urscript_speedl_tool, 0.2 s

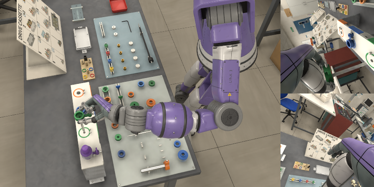R -59 661 953, 0 100 0, -99 0 11, 96, tips 15 -12 123, 21 106 124, 4 106 125, -13 107 122. L -206 895 528, -90 37 -22, 24 0 -97, 16, tips 15 -26 124, 16 -68 125, 6 -45 62, -11 -43 56. Base. Camera 1141, 0 82 57, 100 0 0

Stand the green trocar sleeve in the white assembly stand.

speedl(in_tool([0.000, 0.000, 0.000, 0.00, 0.00, 0.00]), a=5) # right
rq_move(0) # right
set_thumb([0.000, 0.000, 0.000]) # right
set_index([0.000, 0.000, 0.000]) # right
set_middle([0.000, 0.000, 0.000]) # right
set_ring([0.000, 0.000, 0.000]) # right
speedl(in_tool([0.031, -0.005, 0.014, 0.00, 0.00, 0.00]), a=5) # left
rq_move(254) # left
set_thumb([0.000, 0.000, 0.000]) # left
set_index([0.000, 0.000, 0.000]) # left
set_middle([0.000, 0.000, 0.000]) # left
set_ring([0.000, 0.000, 0.000]) # left
set_base([0.000, 0.000, 0.00])
